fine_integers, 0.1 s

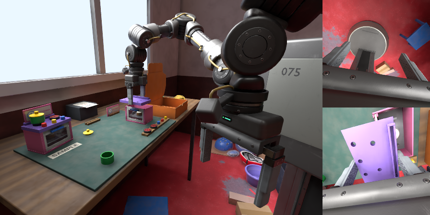R 291 -603 935, 1 0 -100, -83 -56 -1, 83. L 314 -39 931, 0 0 -100, 0 -100 0, 110. Camera 537 125 1122, -44 -85 -28, -89 46 2
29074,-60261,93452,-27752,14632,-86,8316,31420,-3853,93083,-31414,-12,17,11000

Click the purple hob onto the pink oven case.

25987,-63463,94125,-27905,14401,67,7353,31443,-3853,93081,-31413,-13,5,11000
